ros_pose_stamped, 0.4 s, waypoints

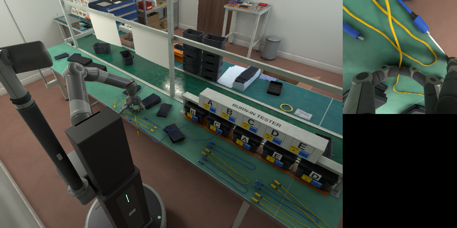R 374 -497 754, 11 -8 -99, 76 65 3, 0, tips 0 -13 158, 30 119 162, 0 6 160, -30 113 167. Base. Camera -714 204 1868, 52 -53 -68, -73 -68 -3
pose: {position: {x: 0.3742, y: -0.4973, z: 0.7543}, orientation: {x: 0.418, y: 0.906, z: -0.013, w: 0.069}}
gripper: {position: 0.0000}
thumb: {thumb_x: 0.0000, thumb_y: -0.0126, thumb_z: 0.1577}
index: {index_x: 0.0303, index_y: 0.1189, index_z: 0.1617}
middle: {middle_x: 0.0000, middle_y: 0.0063, middle_z: 0.1601}
ring: {ring_x: -0.0303, ring_y: 0.1126, ring_z: 0.1671}
base: {forward: 0.0000, left: 0.0000, turn_left: 0.000}

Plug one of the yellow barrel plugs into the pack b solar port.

pose: {position: {x: 0.3734, y: -0.4978, z: 0.7786}, orientation: {x: 0.419, y: 0.905, z: -0.014, w: 0.069}}
thumb: {thumb_x: 0.0000, thumb_y: -0.0075, thumb_z: 0.1550}
index: {index_x: 0.0303, index_y: 0.1060, index_z: 0.1705}
middle: {middle_x: 0.0000, middle_y: -0.0028, middle_z: 0.1551}
ring: {ring_x: -0.0303, ring_y: 0.1090, ring_z: 0.1700}
